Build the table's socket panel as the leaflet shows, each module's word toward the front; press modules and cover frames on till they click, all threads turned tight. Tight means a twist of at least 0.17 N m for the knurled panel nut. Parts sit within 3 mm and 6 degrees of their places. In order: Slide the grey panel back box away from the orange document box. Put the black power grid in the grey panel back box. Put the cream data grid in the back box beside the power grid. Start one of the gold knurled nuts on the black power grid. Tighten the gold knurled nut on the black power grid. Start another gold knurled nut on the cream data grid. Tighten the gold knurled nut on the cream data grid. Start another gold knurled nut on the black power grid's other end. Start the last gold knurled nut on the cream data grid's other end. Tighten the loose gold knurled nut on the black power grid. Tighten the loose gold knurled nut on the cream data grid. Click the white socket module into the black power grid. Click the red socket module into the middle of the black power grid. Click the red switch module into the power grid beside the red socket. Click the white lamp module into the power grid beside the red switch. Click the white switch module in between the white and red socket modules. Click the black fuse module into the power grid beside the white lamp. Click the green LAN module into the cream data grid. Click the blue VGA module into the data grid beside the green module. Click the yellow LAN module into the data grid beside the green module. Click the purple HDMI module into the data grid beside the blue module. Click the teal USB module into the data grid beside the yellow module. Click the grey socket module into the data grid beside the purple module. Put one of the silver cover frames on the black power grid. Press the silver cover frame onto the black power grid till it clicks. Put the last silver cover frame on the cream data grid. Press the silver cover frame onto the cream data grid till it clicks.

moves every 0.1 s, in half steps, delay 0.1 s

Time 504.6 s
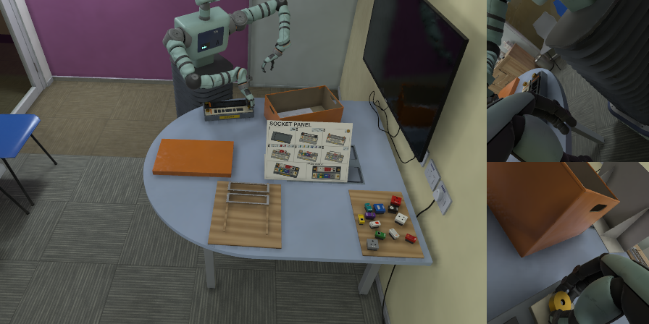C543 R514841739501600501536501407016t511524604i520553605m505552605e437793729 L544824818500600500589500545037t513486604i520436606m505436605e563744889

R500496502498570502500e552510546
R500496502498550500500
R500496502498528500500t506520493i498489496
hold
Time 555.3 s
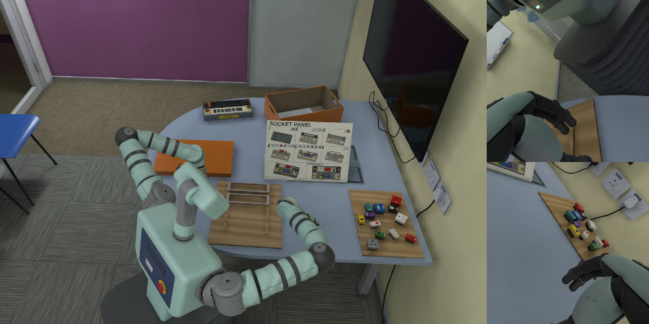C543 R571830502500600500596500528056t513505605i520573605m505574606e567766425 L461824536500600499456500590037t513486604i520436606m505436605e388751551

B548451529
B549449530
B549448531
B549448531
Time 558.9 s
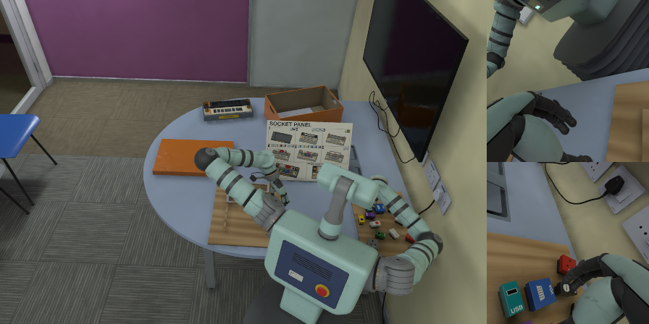C543 R656830540499600500580500559056t513505605i520573605m505574606e676802463 L542824534500600499427500568037t513486604i520436606m505436605e467751522

R515500492500496500500
R531500487500492500500
R550502483500486500500
R565504479500482500500
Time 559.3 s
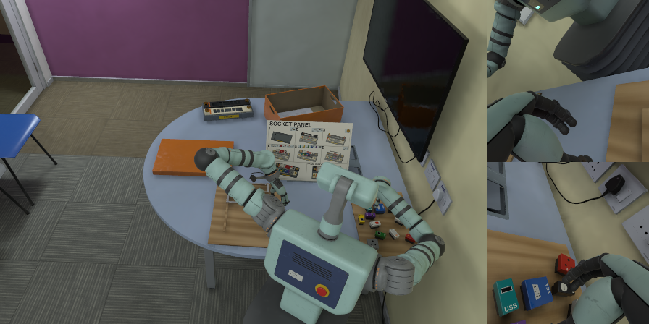C543 R659830539500600500579500562056t513505605i520573605m505574606e678802460 L542824534500600499427501568037t513486604i520436606m505436605e467751522

R577508476502480498500
R579510474502478498500
R569514477500480500500
R554518482500486500500
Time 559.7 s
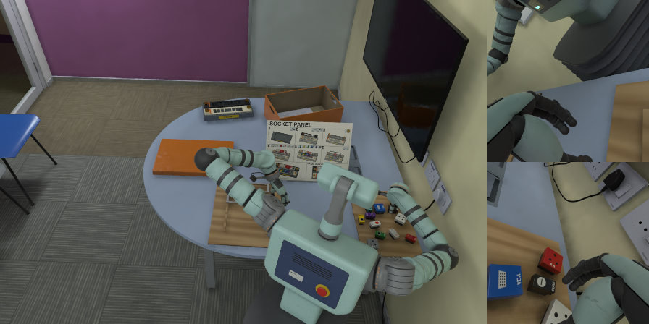C543 R675833534500600500568499573056t513505605i520573605m505574606e686803448 L542824534500600499427500568037t513486604i520436606m505436605e467751522

R536522486500490500500
R519524492
R509514495
hold
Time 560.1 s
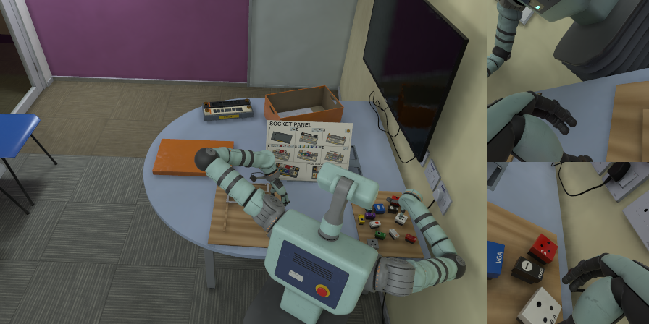C543 R684838532500600500562500578056t513505605i520573605m505574606e689804441 L542824534500600499427500568037t513486604i520436606m505436605e467751522

hold
hold
R500510500
R500522500502498500500
R498524500
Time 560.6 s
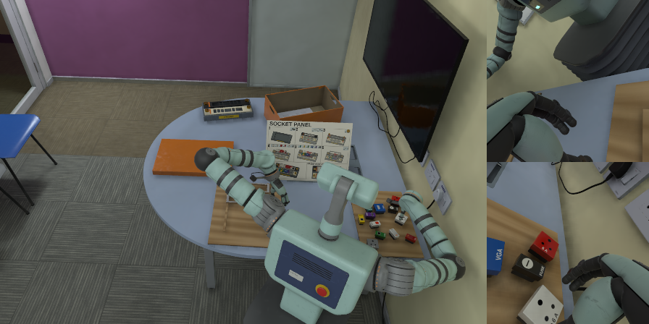C543 R684841532500600500562500578056t513505605i520573605m505574606e688806440 L542824534500600499427500568037t513486604i520436606m505436605e467751522

R498522498i500497500m500497500
R498520498t500502500i500495500m500495500
R500516498i500495500m500495500
R500508498i500495500m500495500
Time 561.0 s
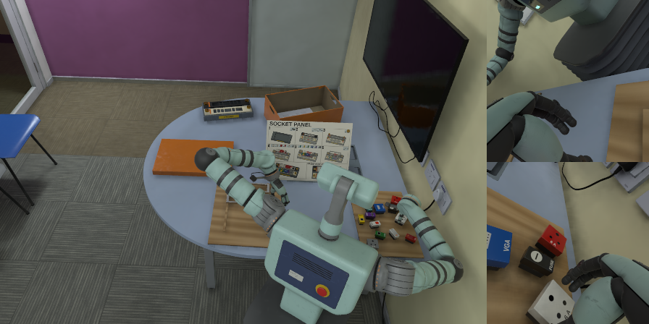C543 R684845532500600501561499579053t513505605i520571605m505572606e687808440 L542824534500600499427500568037t513486604i520436606m505436605e467751522

Rt500503500i500495500m500495500
Ri500495500m500495500
Ri500495500m500494500
Rt500503500i500495500m500494500
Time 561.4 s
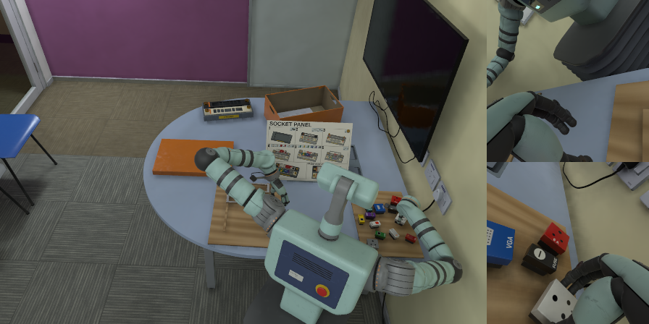C543 R684847532500600501561499579045t513508605i520565605m505565606e687808440 L542824534500600499427500568037t513486604i520436606m505436605e467751522

Rt500498500i500495500m500494500
R500494498t500507499i500497499m500496498
R500480498t501524496i499491498m500491496
R500464498t503538490i498486496m500486494
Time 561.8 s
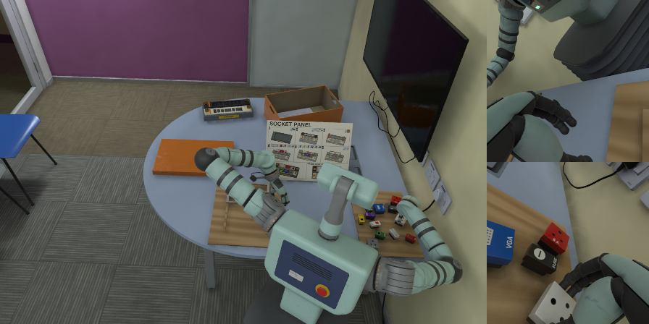C543 R684847532500600501561499579041t513506605i520560605m505561606e687808440 L542824534500600499427500568037t513486604i520436606m505436605e467751522

R498450498t503538489i498483495m499484494
R498444498t503539488i498480494m499480493
R500450498
R500458498
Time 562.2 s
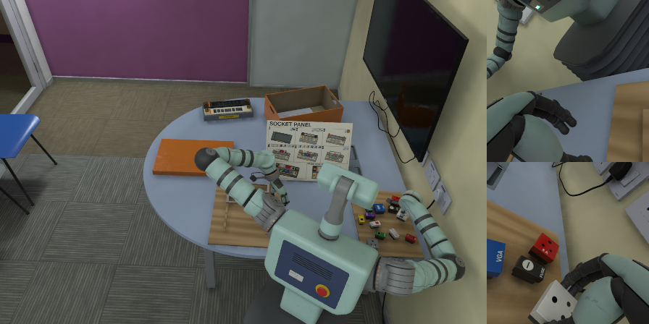C543 R684837532500600501561499579038t513510605i519561605m505561605e689804441 L542824534500600499427500568037t513486604i520436606m505436605e467751522

R500474498t503539487
hold
hold
hold
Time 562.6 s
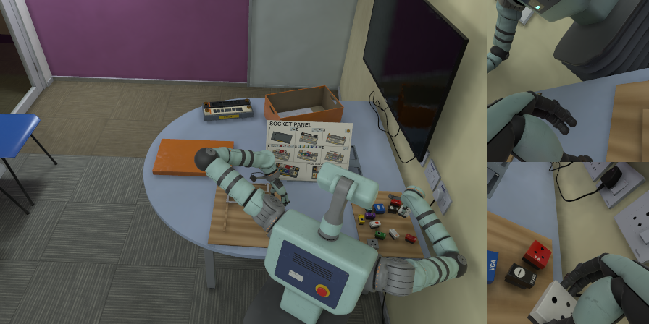C543 R684832532500600501561499579038t513510605i520560605m505561605e689802442 L542824534500600499427500568037t513486604i520436606m505436605e467751522

Re491516505
R498496498e477544510
Re462564514
Re452570517
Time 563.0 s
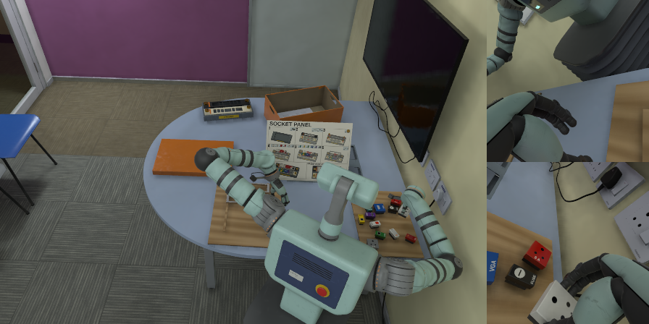C543 R684832532500600501561500579038t513510605i520560605m505561605e685810443 L542824534500600499427500568037t513486604i520436606m505436605e467751522

Re446568520
Re441562524
Re458538518
hold
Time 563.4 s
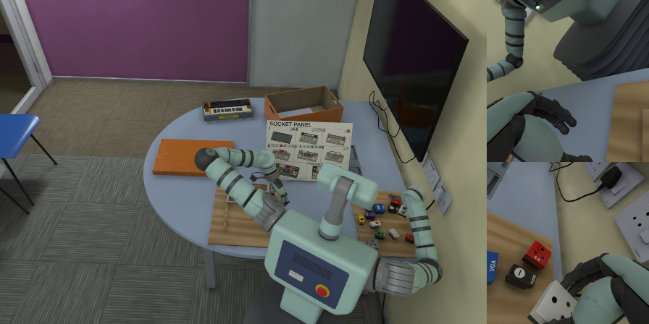C543 R684832532499600501561500579038t513510605i520560605m505561605e676821446 L542824534500600499427500568037t513486604i520436606m505436605e467751522

hold
R501496494500500498500 L502498500i500499500
R499484486 L510500515500494500500t500501500m500499500
R497474472500498500500 L523502535500486500500t500503500i500497500m500497500
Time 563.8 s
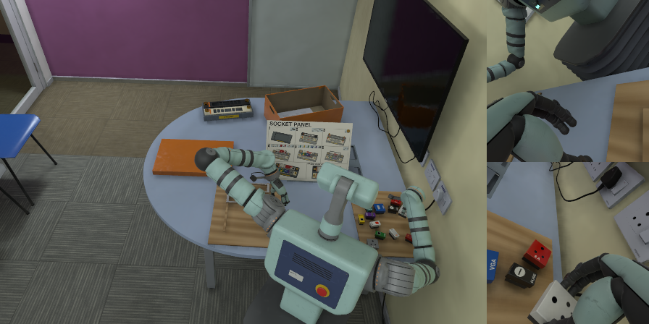C543 R684831531501600501561499579038t513510605i520560605m505561605e674822446 L543824535500600499426500567038t513486604i520435606m505435605e468752523

R494476443500492500500 L536504558500480500500
R491484417498490500500 L546506577502474500500
R490488402498488500500 L551506586502470500500t500504500i500496500m500496500
R488490398498484502500 L555506590502468500500t500502500i500498500m500498500
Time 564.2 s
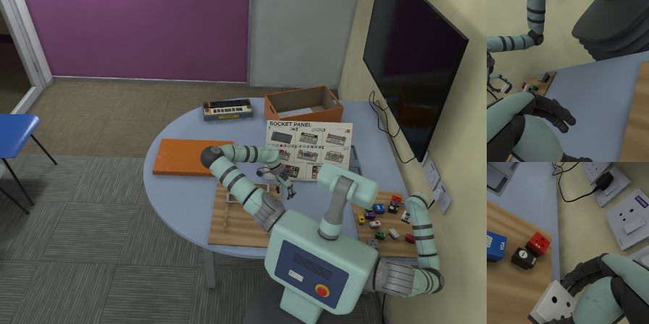C543 R682828518501600501557499582038t513510605i520560605m505561605e676825439 L551826549500600499416500555043t513488604i520433606m505433605e472756530

R489490396498476502500 L553508588504468500500t500505500i500495500m500495500
R489490396498468500500e510510408 L548508581504470500500t500502500i500498500m500498500
R487490396498458500500e504508406 L538504564502476498500t500504500i500496500m500496500
R486490398498450502500e498504403 L528500543502484498500
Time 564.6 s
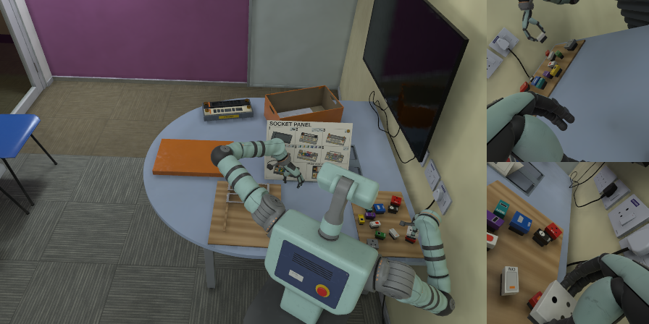C543 R680826496502600501539498592038t513510605i520560605m505561605e679828419 L561828568499600499406500535051t513492604i520429606m505429605e481764540

R488490398498442502500e494500407 L514498522
R488490400496438502500e489498414 L503498506502496500500
R489492412496442500500 L500498500502498500500
R492492427498450500500 L498496498
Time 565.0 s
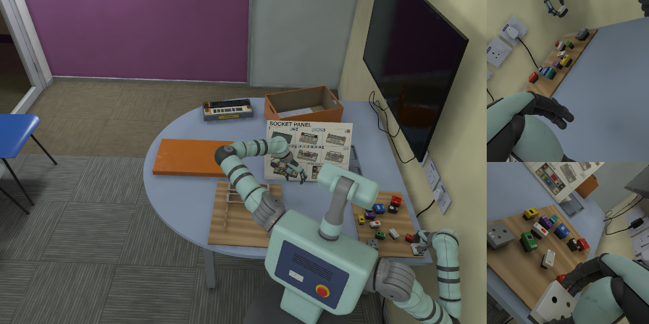C543 R677824474501600501497499600038t513510605i520560605m505561605e677829399 L564828572500600499404500529055t513494604i520427606m506426605e484766543

R494496445498462502500
R496496463498474502500
R496496481
hold
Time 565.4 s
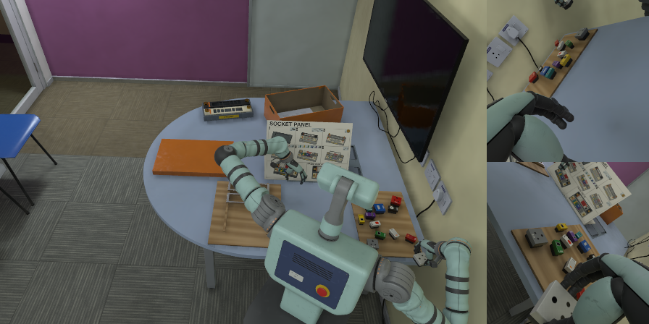C543 R676824464501600501472500596038t513510605i520560605m505561605e675827388 L564828572500600500404500530055t513494604i520427606m506426605e484766543

hold
hold
B500499497
B500498487
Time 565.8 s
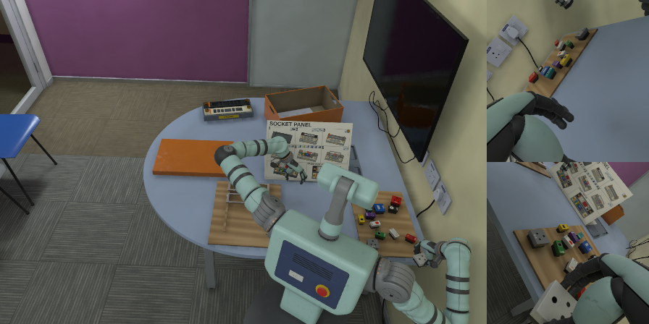C543 R676824464501600500472500596038t513510605i520560605m505561605e675826388 L564828572500600500405500530055t513494604i520427606m506426605e484766543

B499497474
R502498496 B498496461
B498495449
R500498496500498500500 B498494440
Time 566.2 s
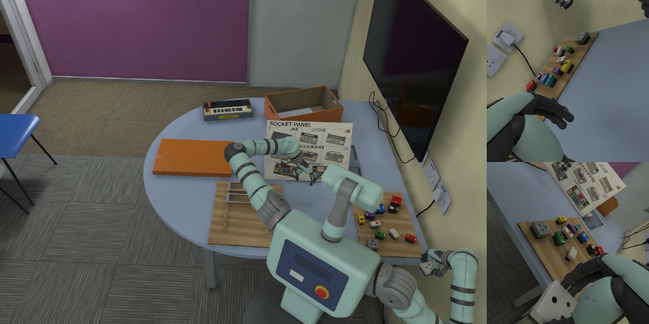C543 R680823452501600500481500598038t513510605i520560605m505561605e673826378 L579829570500600500408500538055t513494604i520427606m506426605e494766547

B498492433
B497492428
B497492426
B497492427
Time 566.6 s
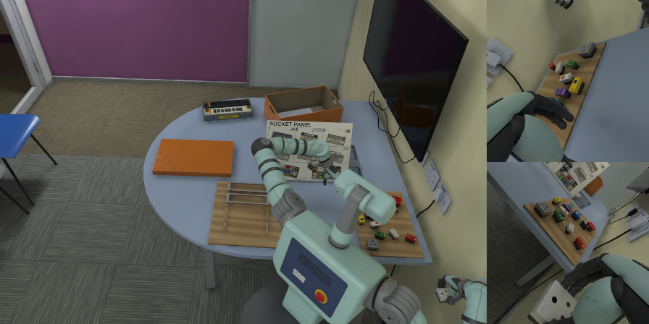C543 R685824423501600500501500600038t513510605i520560605m505561605e663826354 L610829560499600500418500557055t513494604i520427606m506426605e521766555

B497492432
B498493438
B498495448
B498496459
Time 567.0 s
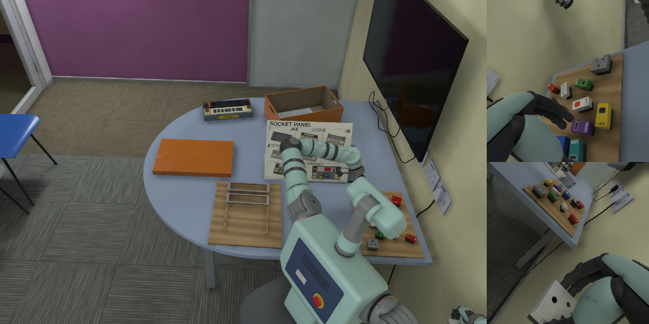C543 R683824393501600500523500597038t513510605i520560605m505561605e645826328 L640828543499600500432500573055t513494604i520427606m506426605e556766557

B499497471
B500498485
hold
hold
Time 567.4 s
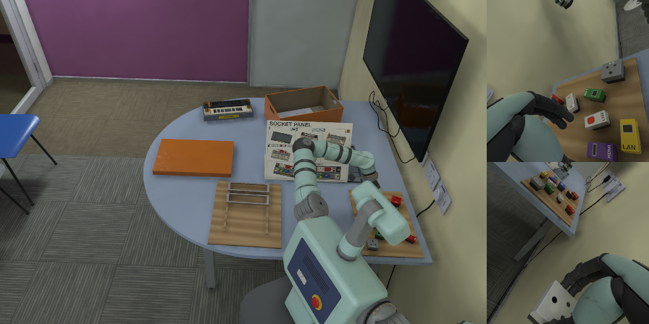C543 R682824386501600500528500596038t513510605i520560605m505561605e640826322 L647828537499600500436500577055t513494604i520427606m506426605e564766557

L498498500
hold
hold
L500498500
L513498507500494500500
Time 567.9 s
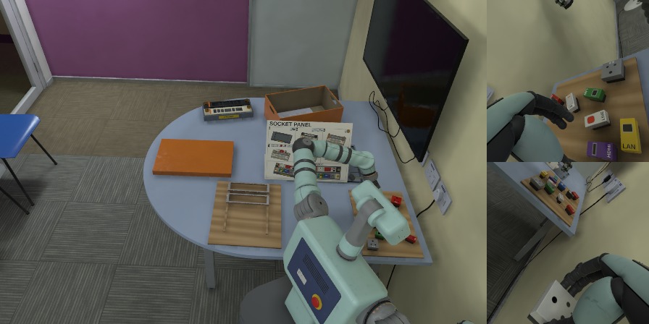C543 R682824386501600499528500596038t513510605i520560605m505561605e640826322 L647828538500600500436500577055t513494604i520427606m506426605e564766557

L530500517500488500500
L549504527500482500500
L567506535500478500500
Rt502539488 L576506542502474498500
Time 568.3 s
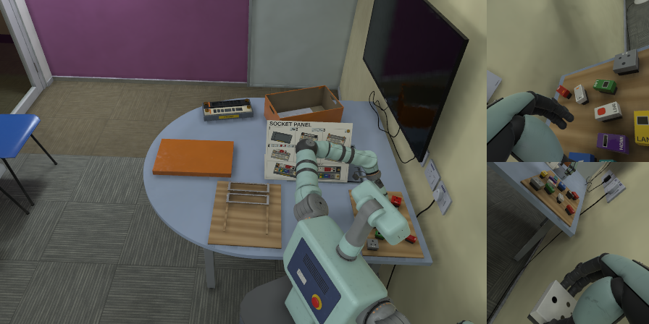C543 R682824386501600499528500596038t513510605i520560605m505561605e640826322 L654829542499600499430500571055t513494604i520427606m506426605e569768557

L582508545502470498500
L584506545502470498500e574518484
L582508545502472498500e577516478
L570512539502474498500
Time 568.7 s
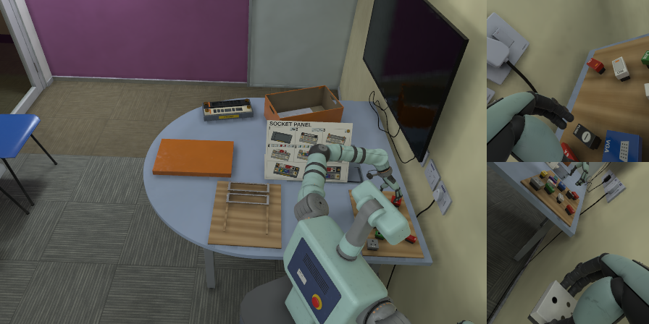C543 R682824386501600499528500596038t512510605i520560605m505561606e640826322 L672832551499600499417499556055t513494604i520427606m505426605e584773555

L557518532502478498500
L538522522502484498500
L521524512
L508516505502496498500
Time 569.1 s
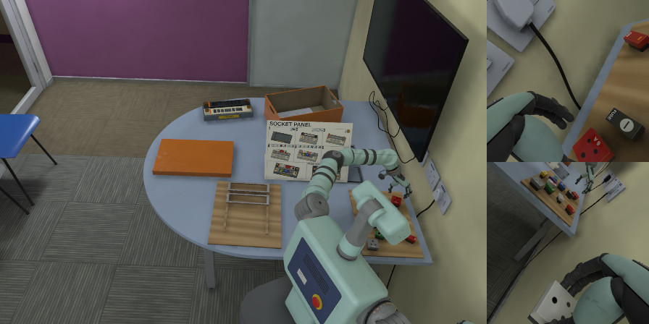C543 R682824386501600499528500596038t512510605i520560605m505561606e640826322 L685836559499600499409499542055t513494604i520427606m505426605e596778550

hold
hold
hold
hold
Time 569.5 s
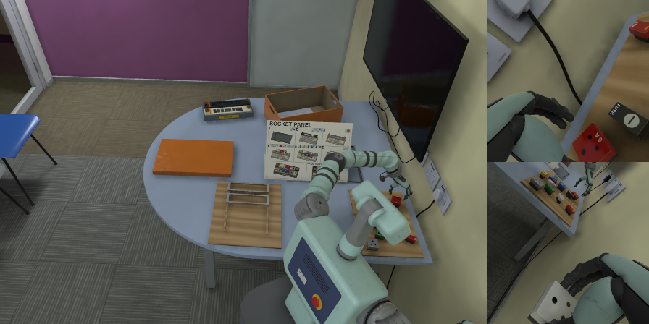C543 R682824386501600499528500596038t512510605i520560605m505561606e640826322 L686839559500600500408500540055t513494604i520427606m505426605e598779549

hold
L500496498
hold
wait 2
L498510498
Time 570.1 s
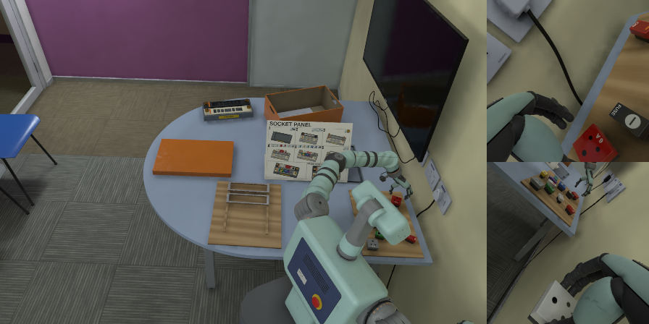C543 R682824386501600499528500596038t512510605i520560605m505561606e640826322 L686839559500600500408500540055t513494604i520427606m505426605e598779549

L498522498
L498524500
L498522498502500500500t500496500i500501500m500503500
L498520498t500494500i500504500m500505500
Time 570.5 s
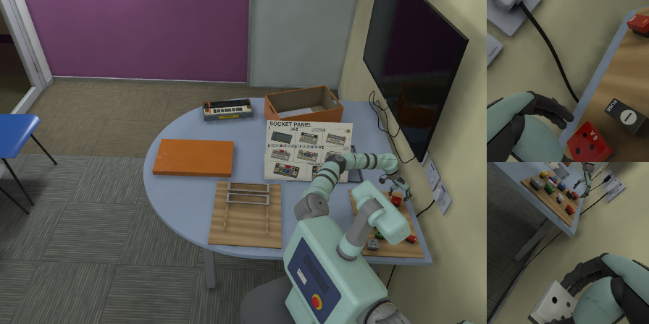C543 R682824386501600499528500596038t512510605i520560605m505561606e640826322 L686843559500600500408500540055t513494604i520427606m505426605e599782548

L498516498m500505500
L496508500t500495500i500503500m500505500
Lt500496500i500504500m500505500
Lt500496500i500504500m500505500
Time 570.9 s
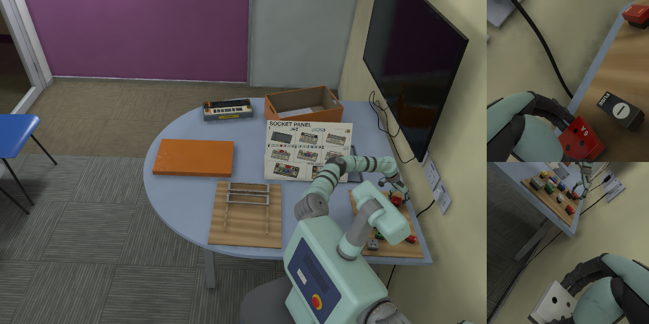C543 R682824386501600499528500596038t512510605i520560605m505561606e640826322 L686847559499600501409499540045t513489604i520430606m505432605e599784548

Lt500501500i500505500m500501500
Li500505500
L498498498t500494500i500503500m500504499
Rt504539487 Lt501477496i499509498m500511497
